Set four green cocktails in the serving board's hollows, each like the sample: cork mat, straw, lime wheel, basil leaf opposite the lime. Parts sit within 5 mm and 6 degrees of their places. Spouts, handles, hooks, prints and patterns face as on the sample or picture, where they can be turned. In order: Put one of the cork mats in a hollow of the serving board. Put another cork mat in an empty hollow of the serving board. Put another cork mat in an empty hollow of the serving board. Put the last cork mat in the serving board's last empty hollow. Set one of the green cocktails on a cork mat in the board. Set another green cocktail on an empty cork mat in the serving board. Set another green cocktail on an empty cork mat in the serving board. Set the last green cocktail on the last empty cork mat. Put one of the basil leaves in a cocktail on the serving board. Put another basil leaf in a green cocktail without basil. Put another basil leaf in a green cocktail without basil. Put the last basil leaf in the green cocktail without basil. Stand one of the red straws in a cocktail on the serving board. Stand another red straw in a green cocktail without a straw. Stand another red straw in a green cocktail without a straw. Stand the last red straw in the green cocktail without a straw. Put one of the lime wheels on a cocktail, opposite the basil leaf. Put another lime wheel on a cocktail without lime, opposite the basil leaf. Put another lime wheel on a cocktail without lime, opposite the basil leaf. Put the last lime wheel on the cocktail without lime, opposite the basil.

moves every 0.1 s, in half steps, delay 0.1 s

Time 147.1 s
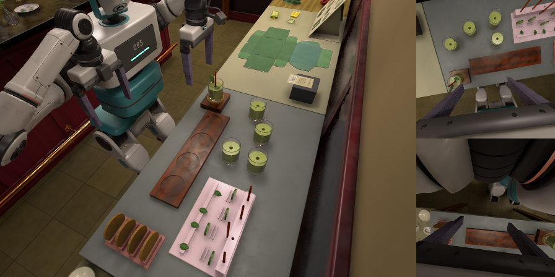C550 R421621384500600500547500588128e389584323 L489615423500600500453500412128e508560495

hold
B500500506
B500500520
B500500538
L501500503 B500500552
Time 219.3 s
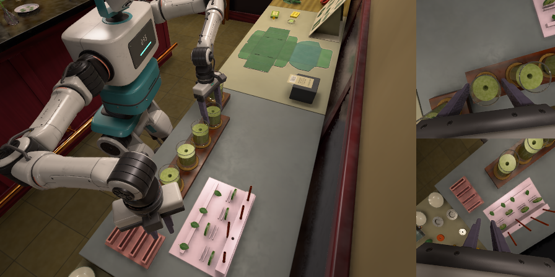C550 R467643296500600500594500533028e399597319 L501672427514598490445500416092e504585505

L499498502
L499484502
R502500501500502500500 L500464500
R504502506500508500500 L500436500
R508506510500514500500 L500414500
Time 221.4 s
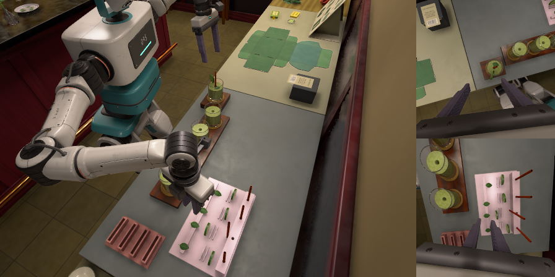C550 R484655318500600500575500434028e410598319 L500634483515598490445499417091e484578564

R520518524500538500500e521498503
R518522523500538500500
R518522523500538500500
R518522523500538500500
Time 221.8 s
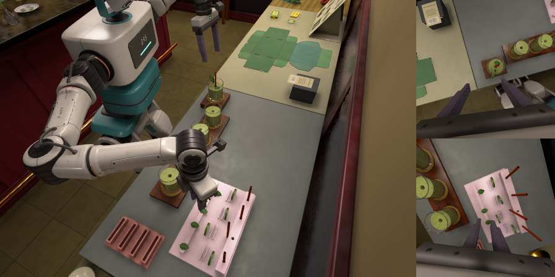C550 R488659323500600500552500415028e414597320 L500634484514598490445500416091e484578564

R519522522501538498500
R519522522501538498500
R518522523500538500500
R516522523500538500500
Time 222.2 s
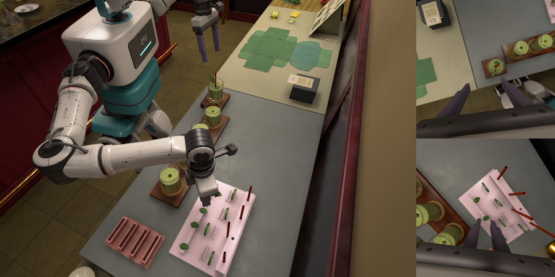C550 R493664328500600500526500403028e418599321 L500634484514598490445500416091e484578564

R519522522500538500500
R519522522500540500500
R518522523500540500500
R518522523500538500500
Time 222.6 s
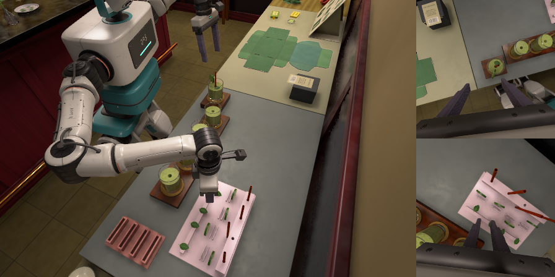C550 R496669333500600500496500400028e422600322 L500634483514598490445500416091e484578564

R518522523500538500500
R518522523500538500500
R518522523501536498500e519500506
R517522521501534498500
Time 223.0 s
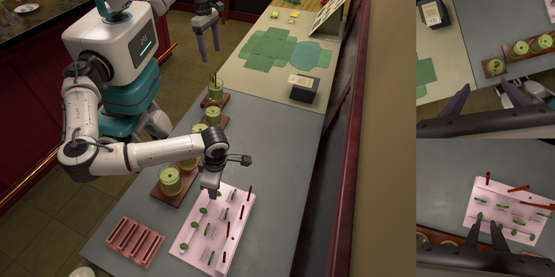C550 R500674338499600500468500405028e427602323 L500634483514598490445500416091e484578564

R510520516500526500500
R504520511500516500500
R501514507498508499500
R499510502
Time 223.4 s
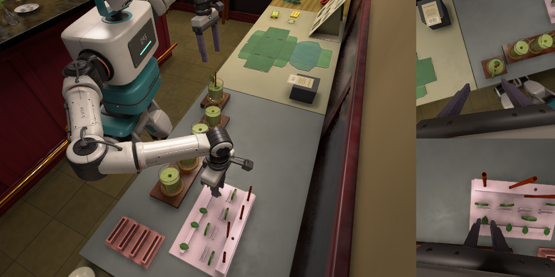C550 R503679342500600500449500414028e430602325 L500634484514598490445500416091e484578564

hold
R498502499
hold
hold
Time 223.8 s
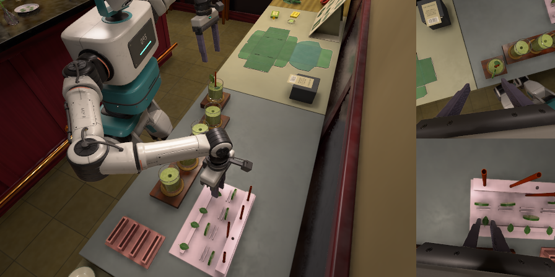C550 R503680342500600500449500414028e430603325 L500634483514598490445500416091e484578564

R503502499507498510500
R503504497513494521500
R505506498516492529500
R505506498517492530500
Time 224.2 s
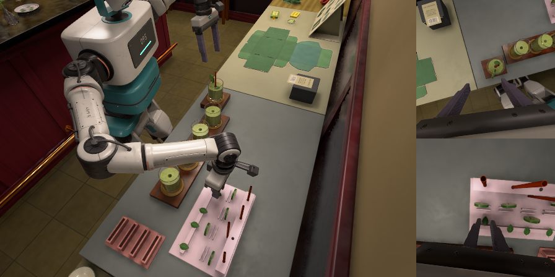C550 R503681342490599506451500413028e435603326 L500634483514598490445500416091e484578564

R503510499514494524500
R497514501507496514500
R496516500
R496514500499500502500
